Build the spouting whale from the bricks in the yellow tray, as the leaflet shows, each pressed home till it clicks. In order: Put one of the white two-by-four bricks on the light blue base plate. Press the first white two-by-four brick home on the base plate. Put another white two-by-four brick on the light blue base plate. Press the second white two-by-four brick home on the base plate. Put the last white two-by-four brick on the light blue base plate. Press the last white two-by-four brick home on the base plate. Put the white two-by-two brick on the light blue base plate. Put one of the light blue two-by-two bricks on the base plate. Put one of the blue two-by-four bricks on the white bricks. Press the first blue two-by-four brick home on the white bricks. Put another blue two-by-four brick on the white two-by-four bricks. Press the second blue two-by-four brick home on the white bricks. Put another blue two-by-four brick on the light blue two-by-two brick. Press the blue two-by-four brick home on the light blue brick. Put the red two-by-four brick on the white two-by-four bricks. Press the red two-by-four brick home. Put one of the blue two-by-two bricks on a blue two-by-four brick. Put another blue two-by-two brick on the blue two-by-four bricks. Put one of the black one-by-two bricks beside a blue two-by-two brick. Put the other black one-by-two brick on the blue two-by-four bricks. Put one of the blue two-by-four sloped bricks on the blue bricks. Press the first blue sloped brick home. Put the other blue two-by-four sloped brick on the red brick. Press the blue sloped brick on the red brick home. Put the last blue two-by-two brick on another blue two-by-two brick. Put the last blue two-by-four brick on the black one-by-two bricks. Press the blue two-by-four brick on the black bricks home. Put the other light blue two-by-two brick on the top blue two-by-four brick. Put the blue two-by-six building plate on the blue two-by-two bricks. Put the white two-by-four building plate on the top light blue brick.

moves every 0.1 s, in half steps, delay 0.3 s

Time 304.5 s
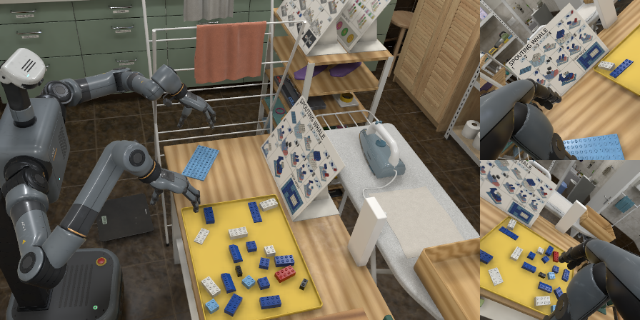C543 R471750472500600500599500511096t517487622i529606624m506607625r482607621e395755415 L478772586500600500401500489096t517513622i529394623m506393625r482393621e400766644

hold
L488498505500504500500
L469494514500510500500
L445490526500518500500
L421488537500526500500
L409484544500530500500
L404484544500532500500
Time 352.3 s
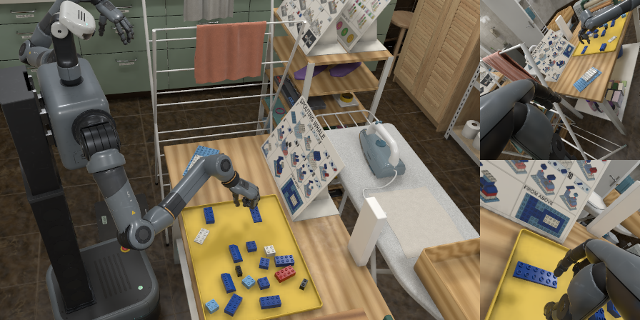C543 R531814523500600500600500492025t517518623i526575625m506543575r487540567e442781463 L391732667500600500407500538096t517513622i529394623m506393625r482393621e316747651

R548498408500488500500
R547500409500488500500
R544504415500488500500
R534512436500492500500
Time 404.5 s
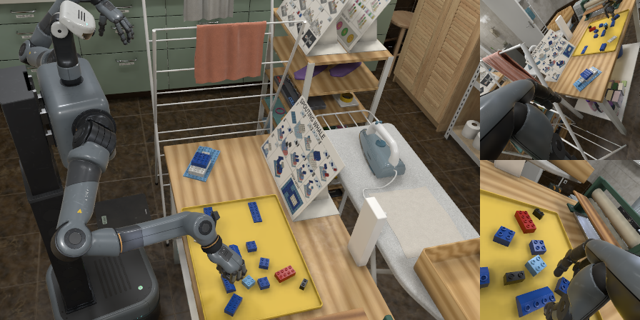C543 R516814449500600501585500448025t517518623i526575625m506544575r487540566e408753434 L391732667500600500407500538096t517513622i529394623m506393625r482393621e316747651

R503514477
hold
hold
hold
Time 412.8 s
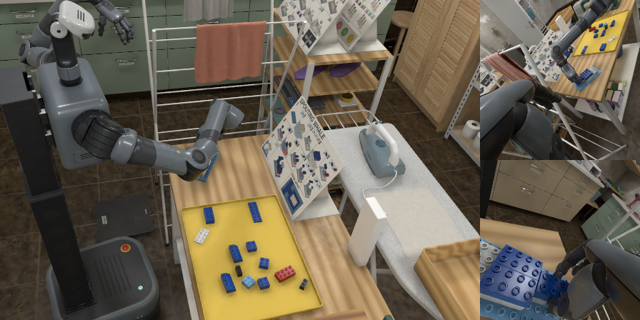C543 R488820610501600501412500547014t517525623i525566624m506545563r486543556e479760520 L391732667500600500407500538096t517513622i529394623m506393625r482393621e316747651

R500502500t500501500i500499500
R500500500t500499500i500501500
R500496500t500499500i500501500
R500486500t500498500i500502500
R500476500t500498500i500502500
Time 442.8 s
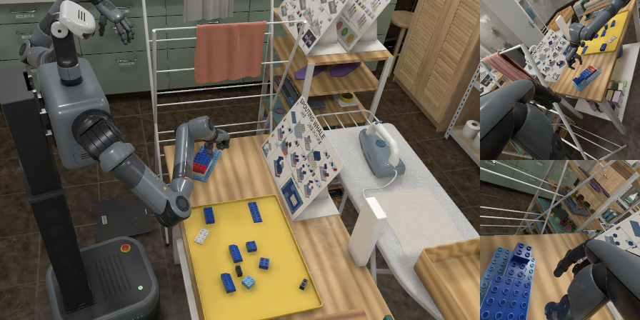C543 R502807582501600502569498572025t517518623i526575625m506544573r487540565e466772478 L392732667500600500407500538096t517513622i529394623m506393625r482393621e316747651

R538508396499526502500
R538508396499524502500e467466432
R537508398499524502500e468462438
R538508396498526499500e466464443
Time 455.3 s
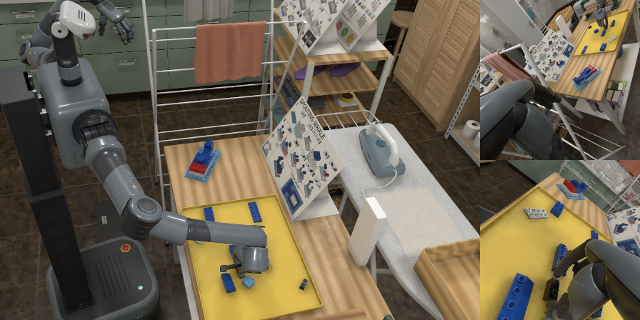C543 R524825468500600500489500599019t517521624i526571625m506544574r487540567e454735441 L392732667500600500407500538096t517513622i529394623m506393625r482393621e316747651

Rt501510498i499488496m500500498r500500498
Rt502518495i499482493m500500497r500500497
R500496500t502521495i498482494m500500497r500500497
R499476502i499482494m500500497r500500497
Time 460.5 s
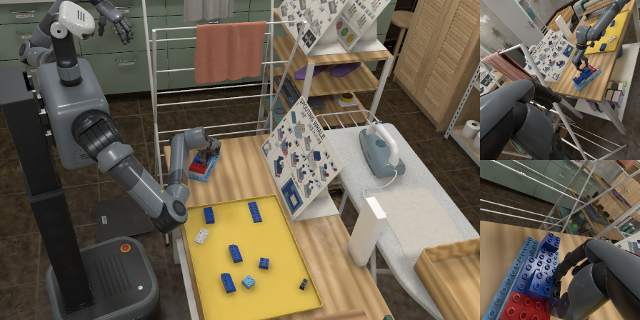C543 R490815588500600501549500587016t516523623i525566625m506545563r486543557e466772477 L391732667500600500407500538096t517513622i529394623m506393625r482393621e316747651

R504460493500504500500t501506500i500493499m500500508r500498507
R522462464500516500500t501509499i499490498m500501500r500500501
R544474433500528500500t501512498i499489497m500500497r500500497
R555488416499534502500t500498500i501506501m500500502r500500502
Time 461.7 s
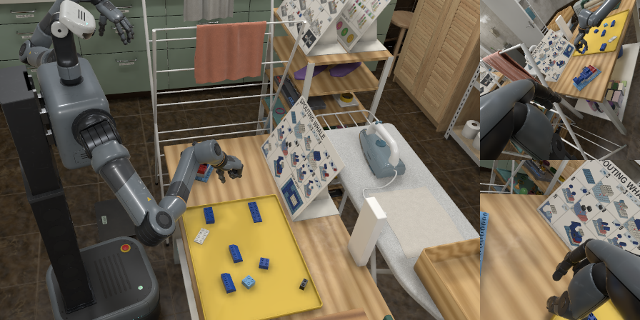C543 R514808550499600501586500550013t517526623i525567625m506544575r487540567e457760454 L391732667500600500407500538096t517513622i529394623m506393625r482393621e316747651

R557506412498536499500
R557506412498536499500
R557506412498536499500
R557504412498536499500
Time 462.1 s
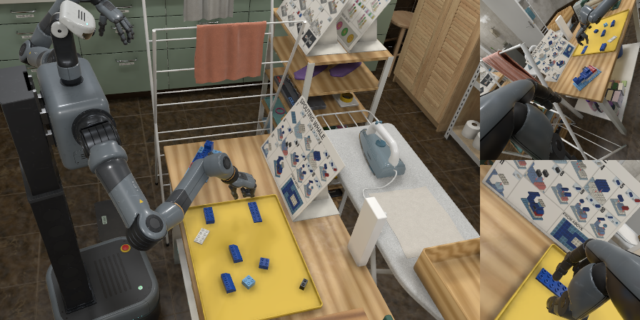C543 R527809531499600501597500524013t517526623i525567625m506544575r487540567e453756448 L391732667500600500407500538096t517513622i529394623m506393625r482393621e316747651

R557506412498538499500e500494496
R559506413498538499500e504494500
R559504413498536499500
R556504414498536499500
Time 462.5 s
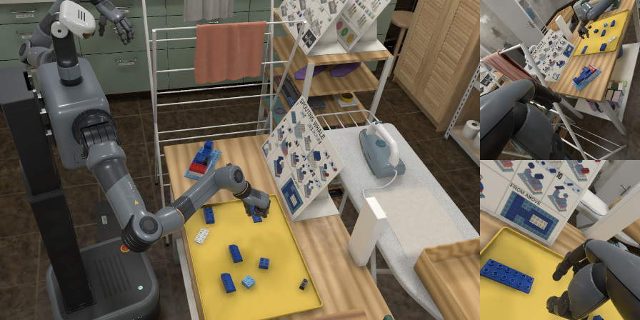C543 R540811511500600501600500496013t517526623i525567625m506544575r487540567e451755446 L391732667500600500407500538096t517513622i529394623m506393625r482393621e316747651

R557506412498536499500
R557506412498536499500
R559504413498536499500
R559504413498538499500e529502523
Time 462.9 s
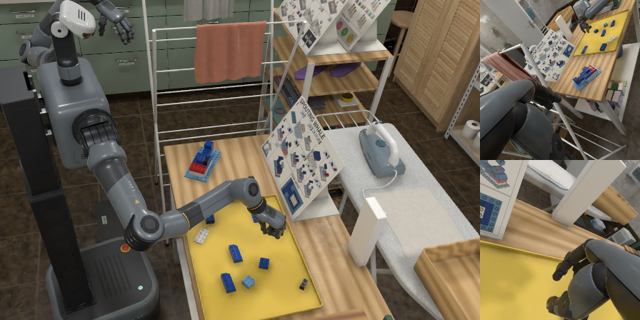C543 R553812491500600500595500468013t517526623i525567625m506544575r487540567e453756448 L391732667500600500407500538096t517513622i529394623m506393625r482393621e316747651

R556506414498538499500e533500528
R556506414498536499500
R554508417498534499500
R542514438499526497500
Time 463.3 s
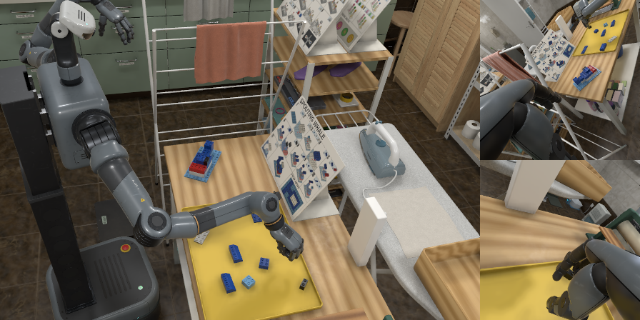C543 R567813469499600500580501440013t517526623i525567625m506544575r487540567e460757453 L391732667500600500407500538096t517513622i529394623m506393625r482393621e316747651

R528520462499516497500
R513514482
R504502496498502499500
hold
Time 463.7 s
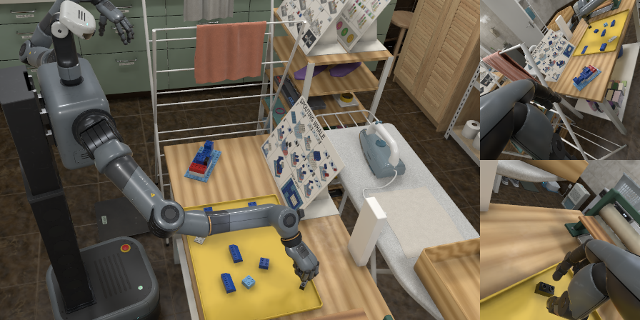C543 R575817457500600501568501427013t517526623i525567625m506544575r487540567e467758462 L392732667500600500407500538096t517513622i529394623m506393625r482393621e316747651

R499500502
hold
hold
R501512503
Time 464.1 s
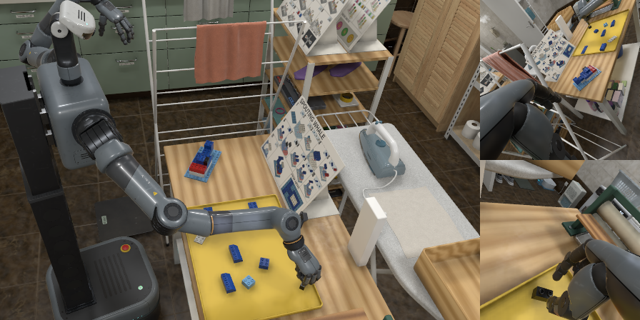C543 R575817457500600500568500426013t517526623i525567625m506544575r487540567e468758463 L391732667500600500407500538096t517513622i529394623m506393625r482393621e316747651

R500524504
R501528503
R501526498t500503500i500498500
R500524500t500505500i499496500
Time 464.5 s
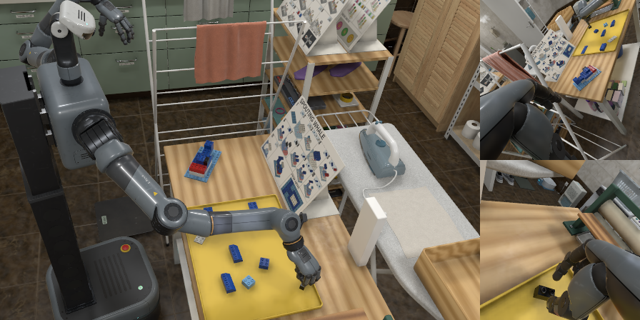C543 R575819458500600500568500426013t517526623i525567625m506544575r487540567e468759464 L391732667500600500407500538096t517513622i529394623m506393625r482393621e316747651

R500520500t500505500i499495500
R500512500t500504500i499495500
R500506500t500504500i499495500
Rt500504500i499495500
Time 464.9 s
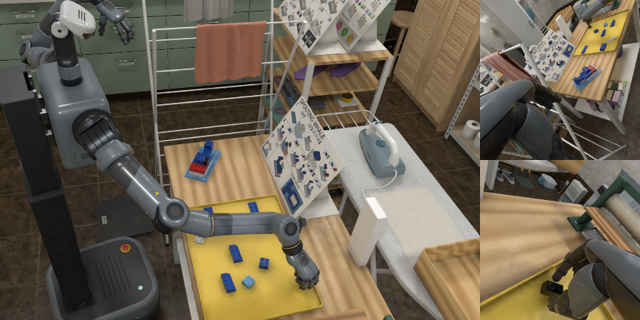C543 R575825457500600500568500426007t517530623i525563625m506544575r487540567e469761466 L392732667500600500407500538096t517513622i529394623m506393625r482393621e316747651

Rt500499500i500499500
Rt501505498i500492497m500500499r500500499
Rt502513496i499486494m500500497r500500497
Rt502518494i498483493
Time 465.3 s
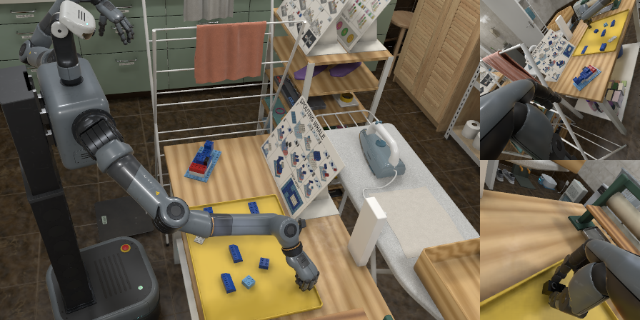C543 R575825457500600500568500426004t516532624i525561625m506544575r487540567e469761467 L391732667500600500407500538096t517513622i529394623m506393625r482393621e316747651

Rt502512496i499489496m500500497r500500497
Rt503507498i500494498m500500497r500500497
R498498499m500500497r500500497
Rm500500497r500500497
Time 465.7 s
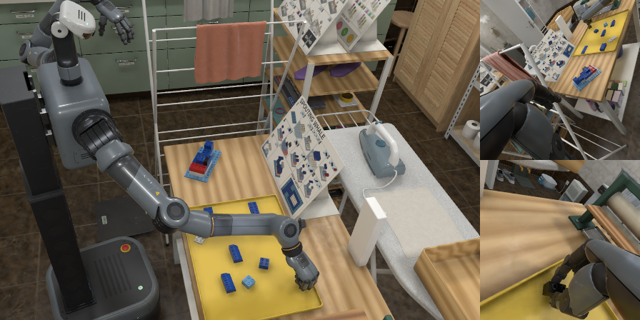C543 R575826457500600500568500426001t515534623i525559625m506544571r487540563e469761467 L392732667500600500407500538096t517513622i529394623m506393625r482393621e316747651

R500500500m500500497r500500497
hold
Rm500500497r500501498
R500490500
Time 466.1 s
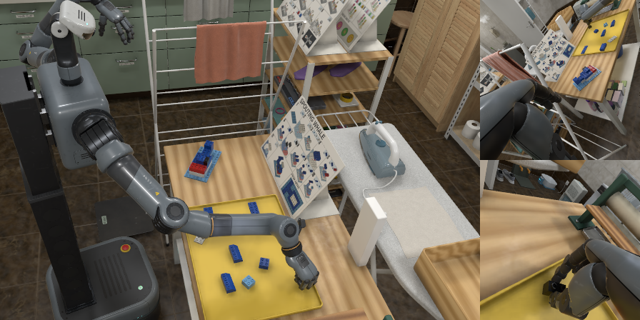C543 R575825457500600500568500426002t516533623i525559625m506544567r487540559e468761467 L391732667500600500407500538096t517513622i529394623m506393625r482393621e316747651

R500470500
R492462516m500501498r500501499
R479464547
R471478573t502508498i499492497r500501499e487500482
R465496585t502510497i499490496
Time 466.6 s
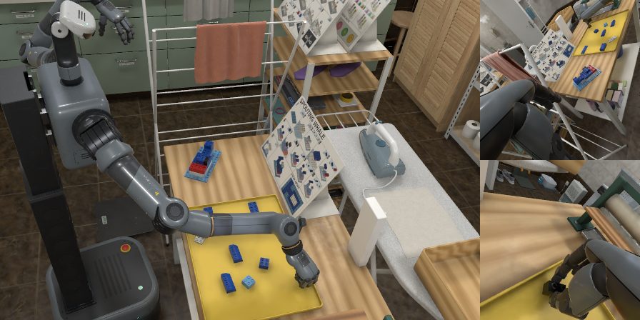C543 R575821458500600500568500426002t516533623i525559625m506544565r487541558e467760464 L392732667500600500407500538096t517513622i529394623m506393625r482393621e316747651

R464510587t502511497i499488496
R468518582t503513496i499487495
R477522560t503515495i499485494
R488526528t503513496i499487495
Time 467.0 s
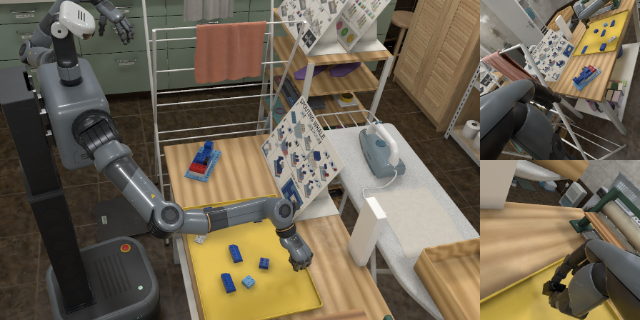C543 R568818474501600500568500426002t516533623i525559624m506545563r486543557e464762462 L391732667500600500407500538096t517513622i529394623m506393625r482393621e316747651

R496526507t503507498i500493497
R500522500i499493498
R500516500
hold
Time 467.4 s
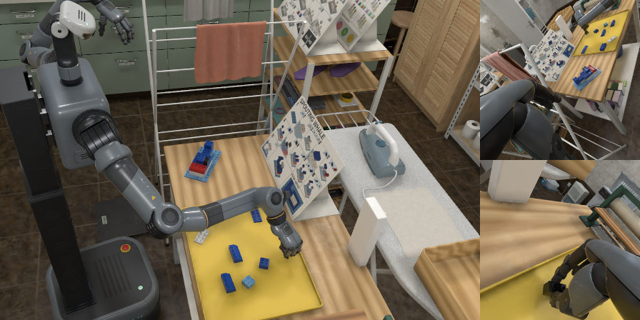C543 R564824484500600500568500426002t516534623i525559624m506545563r486543557e464766465 L391732667500600500407500538096t517513622i529394623m506393625r482393621e316747651

R500500500
hold
hold
Rt501503500i500496499
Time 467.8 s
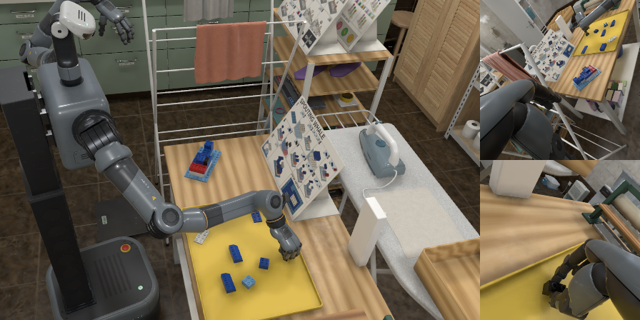C543 R564826484500600500568500426003t517533623i525560625m506545563r486543557e464766466 L391732667500600500407500538096t517513622i529394623m506393625r482393621e316747651

R500498500t500501500i500501500
Rt500499500
Rt500499500i500502500
R501498498t500498500i500502500
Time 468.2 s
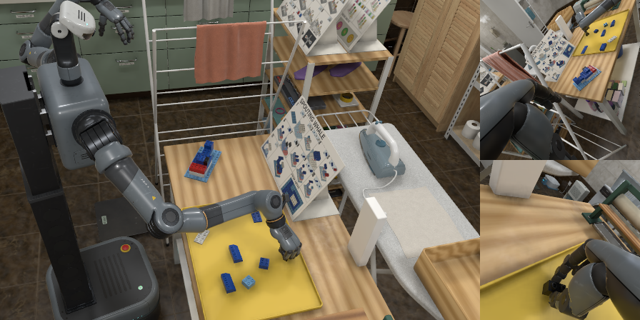C543 R564825484500600500568500426004t516532623i525560625m506545563r486543557e464766466 L391732667500600500407500538096t517513622i529394623m506393625r482393621e316747651

R500492500t500501500i500499500
R500476500t500495500i500505500m500499502r500499502
R500464500500496500500t500489500i501511500m500499505r500499505
R500460500500480500500t500488500i501512500m500500506r500499505e495476471
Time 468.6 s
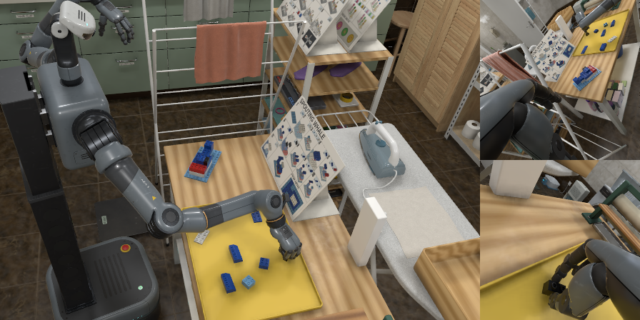C543 R564825484500600500568500426006t516531623i525562625m506545563r486543557e464766465 L392732667500600500407500538096t517513622i529394623m506393625r482393621e316747651

R501466498500462500500m500500506r500499506
R500482500500452500500t500496500m500500506r500499505
R500494500500448500500m500499505
R503498499502448501500r500500502
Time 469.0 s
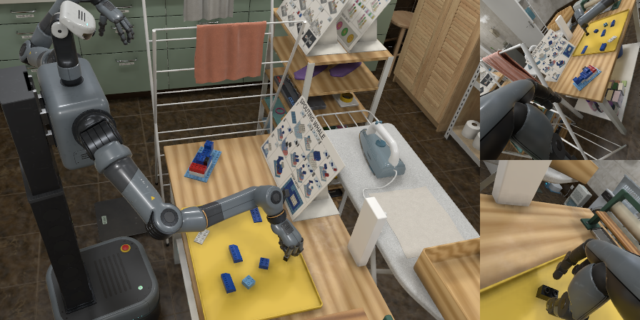C543 R564817484500600500578500438023t516520623i526574625m506544570r487541563e462761460 L392732667500600500407500538096t517513622i529394623m506393625r482393621e316747651

R503500499502448501500r500500501
R502500501500448500500
R500498500501448498500
R500498500503448499500
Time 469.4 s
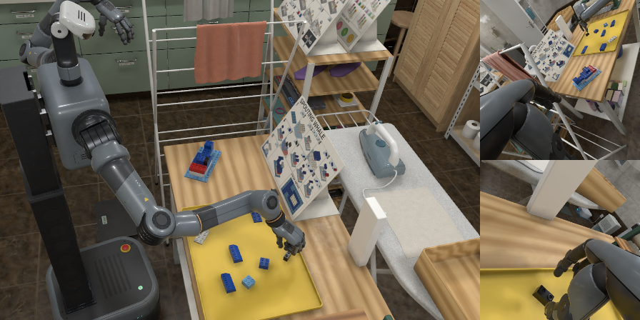C543 R565816484500600500595500468024t516518623i526574625m506543574r487540566e459757453 L391732667500600500407500538096t517513622i529394623m506393625r482393621e316747651

R501500498502448501500
R503500499500450500500
R503500499500450500500
R501500498499448502500
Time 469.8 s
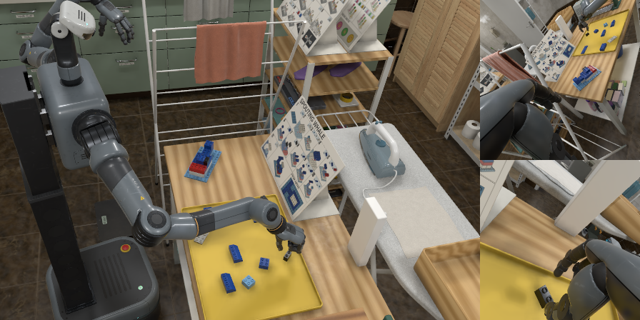C543 R565816485500600500600500509024t516518623i526575625m506543574r487540566e458751449 L391732667500600500407500538096t517513622i529394623m506393625r482393621e316747651

R503498499500448500500
R502500501502448501500
R502500501502450501500
R501498503500460500500
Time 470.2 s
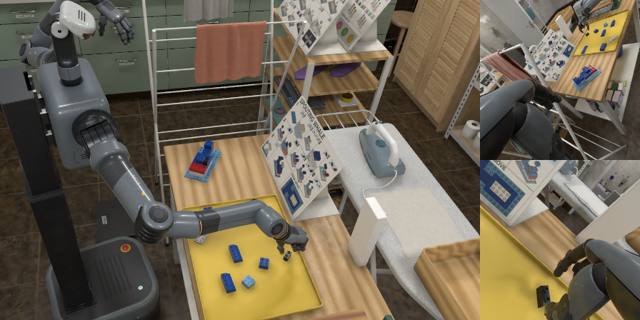C543 R565816485500600499589500546024t516518623i526575625m506543574r487540566e461747450 L391732667500600500407500538096t517513622i529394623m506393625r482393621e316747651

R499500502500472500500
R500500500500484500500
hold
hold
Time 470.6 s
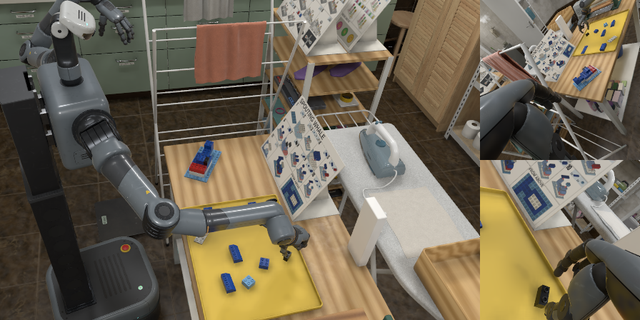C543 R566816485500600500569499573024t516518623i526575625m506543574r487540566e465749454 L392732667500600500407500538096t517513622i529394623m506393625r482393621e316747651

R498500499
hold
R500502500
R499510497500504500500
R496522496500506500500
R496528496500506500500
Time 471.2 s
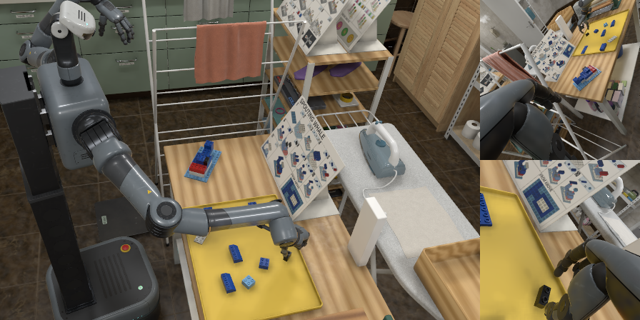C543 R565816485500600500565500576024t516518623i526575625m506543574r487540566e466749455 L391732667500600500407500538096t517513622i529394623m506393625r482393621e316747651

R498528499t501503500i500496500
R500526500t500505500i499494500
R500520500t500505500i499494500
R500512500t500504500i499494500
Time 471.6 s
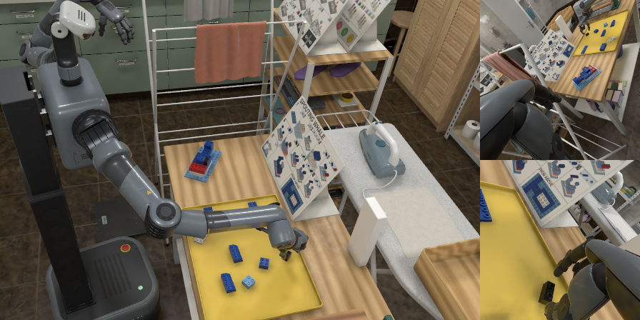C543 R565822484500600500568500573023t516519623i526574625m506543574r487540566e465751455 L391732667500600500407500538096t517513622i529394623m506393625r482393621e316747651

Rt500504500i499494500
Rt501502500i500496499
R500502500t501509498i499490497m500500498r500500498
R500502500t502517496i499483494m500500497r500500497
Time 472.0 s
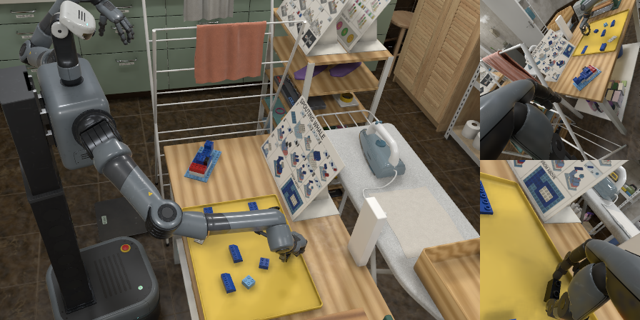C543 R565825484500600500568499573016t516523624i525567626m506543574r487540566e465753456 L391732667500600500407500538096t517513622i529394623m506393625r482393621e316747651

Rt502519495i499481493m500500497r500500497
R500496500t502520495i498480493m500500497r500500497
R500476500t503520495m500500497r500500497
R496456504m500500497r500500497
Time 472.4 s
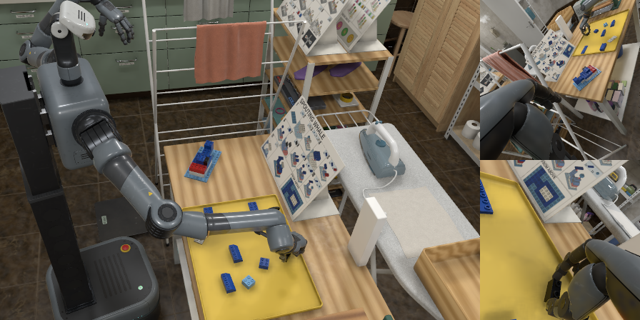C543 R565825484500600500568500573014t516524623i525566625m506543572r487540564e465753456 L391732667500600500407500538096t517513622i529394623m506393625r482393621e316747651

R473452531500498500500t505520495m500500497r500500497e484462465
R450458560500494500500
R434472579500494500500m500500497r500501497
R431484584502494501500
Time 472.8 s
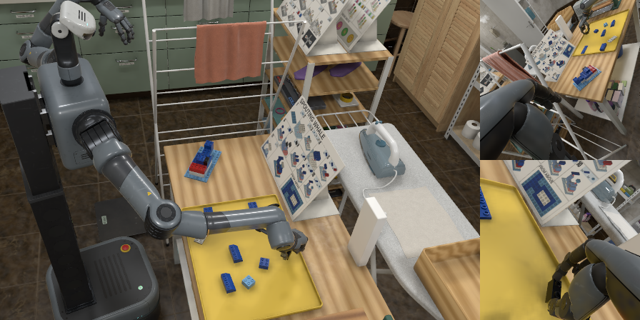C543 R564818485501600500568499573013t514524623i525565625m506544568r487541560e463748452 L392732667500600500407500538096t517513622i529394623m506393625r482393621e316747651

R431488586502494501500
R431488584502494501500t506520495m500501498r500501499
R431490584502494501500
R431490586502494501500
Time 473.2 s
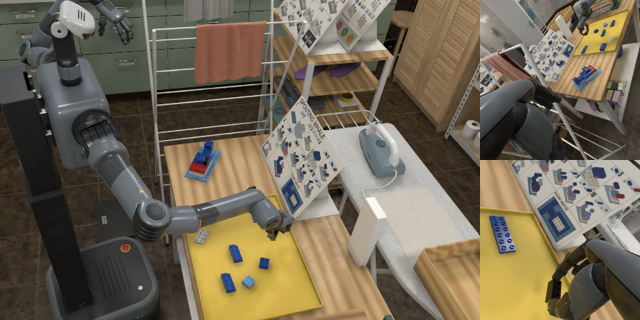C543 R550813503501600500565500576014t514524623i525565625m506544565r487541557e457741445 L391732667500600500407500538096t517513622i529394623m506393625r482393621e316747651

R431488586500494500500
R429490585500494500500
R430490583502494501500
R431490584501494503500
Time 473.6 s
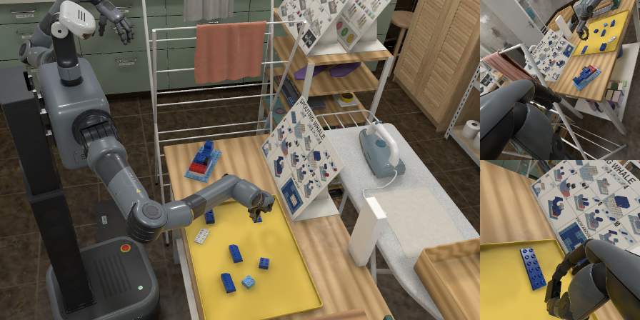C543 R532810524501600500561500579014t516524623i525565625m506545563r486542556e456741444 L391732667500600500407500538096t517513622i529394623m506393625r482393621e316747651

R433488585502494501500
R431490584500494500500
R429490585500492500500
R431490586502492501500
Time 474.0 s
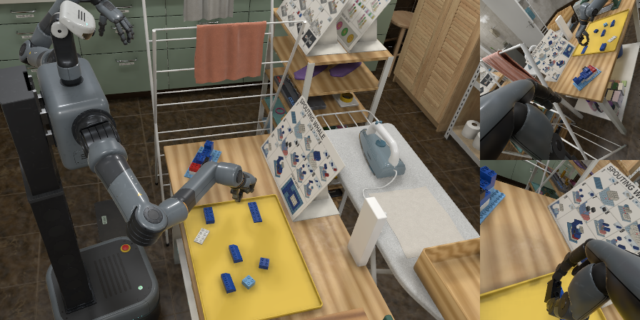C543 R517808543500600500558499582014t516524623i525565625m506545563r486542556e456749447 L391732667500600500407500538096t517513622i529394623m506393625r482393621e316747651

R431490586502494501500
R431492586500494500500
R430494583500494500500
R430496583500494500500
